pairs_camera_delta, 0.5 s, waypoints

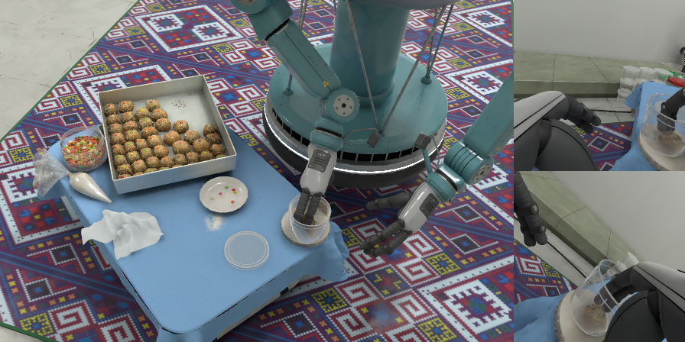R 111 86 1063, -9 79 60, -43 52 -74, 61, tips 15 9 124, 21 84 125, 4 84 125. L 223 107 1033, -75 32 58, 24 -69 68, 92, tips 15 7 124, 21 -100 125, 4 -100 125. Camera 851, 2 -70 -72

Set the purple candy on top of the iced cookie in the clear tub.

R: position x=+0 y=+2 z=+4 rotation rx=-0.6 ry=+0.1 rz=-0.1 grip=+1 thumb thumb_x=+0 thumb_y=+0 thumb_z=+0 index index_x=+0 index_y=+0 index_z=+0 middle middle_x=+0 middle_y=+0 middle_z=+0 | L: grip=-1 thumb thumb_x=+0 thumb_y=+0 thumb_z=+0 index index_x=+0 index_y=+0 index_z=+0 middle middle_x=+0 middle_y=+0 middle_z=+0
